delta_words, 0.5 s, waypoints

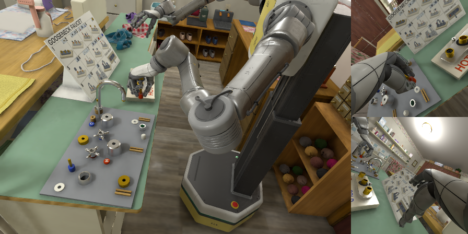R -132 448 1216, -40 79 -47, -52 -62 -59, 104, tips 9 -10 133, 25 112 135, 6 113 135, -11 113 131. L -75 501 701, 0 100 -1, 99 0 -16, 12, tips 16 -37 134, 26 -64 135, 7 -65 135, -11 -47 60. Base. Camera 1479, 8 66 75, 99 -12 0

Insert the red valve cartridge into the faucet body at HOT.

R right 0 tipaway 0t500500500i500500500m500500500r500500500 L left 20 down 4 away 145 cw 16 close 12t500486496i498507497m500506497r500501500 B500499500
